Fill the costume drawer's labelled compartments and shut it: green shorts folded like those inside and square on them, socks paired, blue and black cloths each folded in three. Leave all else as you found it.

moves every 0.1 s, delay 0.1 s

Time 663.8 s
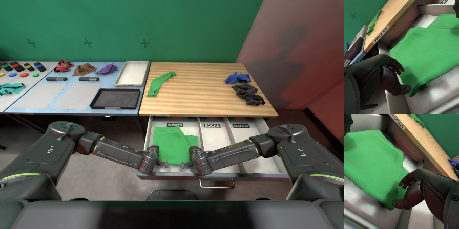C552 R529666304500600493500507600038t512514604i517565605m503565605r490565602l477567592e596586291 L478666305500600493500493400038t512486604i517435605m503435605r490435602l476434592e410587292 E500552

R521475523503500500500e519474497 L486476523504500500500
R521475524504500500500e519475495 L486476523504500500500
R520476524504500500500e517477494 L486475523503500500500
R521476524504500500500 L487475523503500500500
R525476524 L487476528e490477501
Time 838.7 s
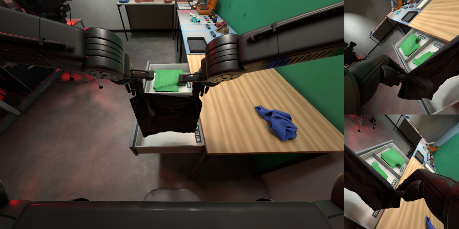C552 R522574331500600500496500600000t513535604i518542605m503540605r490538602l476540592e591503284 L471571329500600500504500400000t515462604i519454607m503462605r489462602l476460592e404504277 E500552

R500524494e497507509 L500523494
R501524494e496507509 L500523495
R501523495e496508510 L500522495
R500522497e496509511 L500521497
R500521500 L500520500
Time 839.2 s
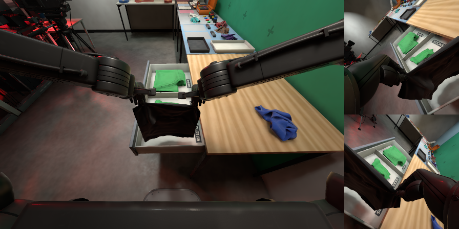C552 R522585329500600500496500600000t513535604i518542605m503540605r490538602l476540592e589507288 L471582327500600500504500400000t516462604i520454607m503462605r489462602l476460592e405508282 E500552

R500519502 L500519502
R500518503 L500518503
R500517505e500517512 L500517505
R500516509e503522513 L500516508e500518513
R500516511 L500516511e499518512
